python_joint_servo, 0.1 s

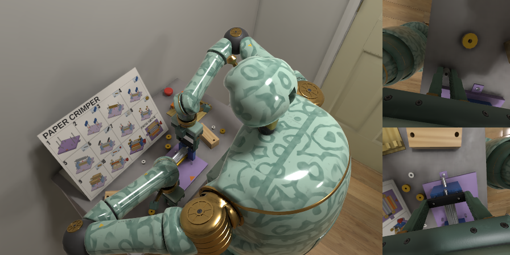R joints 108 22 -109 120 114 -86 32, 376 -57 105, 0 0 -100, -100 1 0, 72. L joints 78 41 -102 136 92 -102 39, 301 138 16, 0 0 -100, 100 -1 0, 14. Torso joints 285. Base. Camera -37 448 996, 39 -50 -78, -78 -62 1
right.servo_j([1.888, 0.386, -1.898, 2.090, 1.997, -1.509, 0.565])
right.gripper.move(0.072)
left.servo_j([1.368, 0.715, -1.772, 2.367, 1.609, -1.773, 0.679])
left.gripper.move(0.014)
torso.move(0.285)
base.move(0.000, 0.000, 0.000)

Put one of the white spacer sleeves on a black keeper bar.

right.servo_j([1.873, 0.383, -1.905, 2.085, 1.977, -1.502, 0.563])
right.gripper.move(0.061)
left.servo_j([1.364, 0.715, -1.775, 2.365, 1.599, -1.771, 0.677])
left.gripper.move(0.007)
